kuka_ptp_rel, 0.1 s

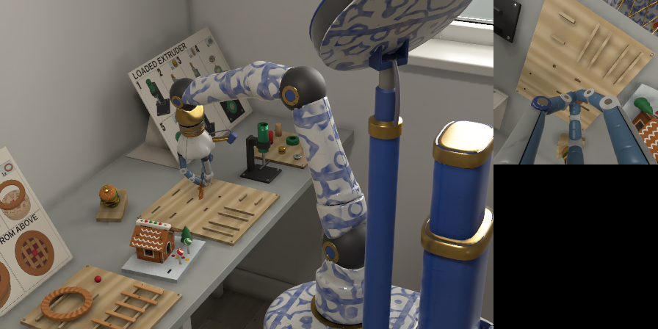R joints 23 17 16 94 -16 69 -93, 499 -126 92, 0 -18 -98, -1 98 -18, 0, tips 0 -6 145, 8 3 146, -8 3 146. Torso joints 307. Base. Camera -475 1357 1085, 44 -76 -48, -88 -48 -4

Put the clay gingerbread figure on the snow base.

PTP_REL {A1 -1.42, A2 -1.62, A3 0.87, A4 0.61, A5 0.36, A6 1.16, A7 1.33}
